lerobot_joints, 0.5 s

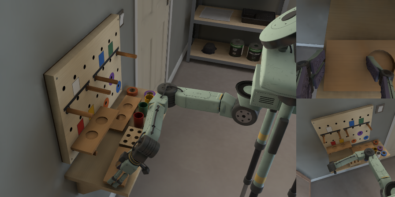R joints 8 86 -89 107 54 -95 93, 696 358 32, 55 4 -84, 7 -100 0, 77. Torso joints 568. Base. Camera 311 1156 1100, 24 -76 -60, -95 -31 2
{"j1.pos": 7.7, "j2.pos": 86.3, "j3.pos": -88.5, "j4.pos": 107.4, "j5.pos": 53.7, "j6.pos": -94.9, "j7.pos": 93.3, "grip.pos": 64, "t1.pos": 568.0, "forward.pos": 0.0, "left.pos": 0.0, "turn_left.pos": 0.0}

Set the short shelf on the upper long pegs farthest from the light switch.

{"j1.pos": 7.0, "j2.pos": 91.9, "j3.pos": -82.0, "j4.pos": 106.9, "j5.pos": 60.6, "j6.pos": -99.2, "j7.pos": 91.3, "grip.pos": 52, "t1.pos": 567.9, "forward.pos": 0.0, "left.pos": 0.0, "turn_left.pos": 0.0}
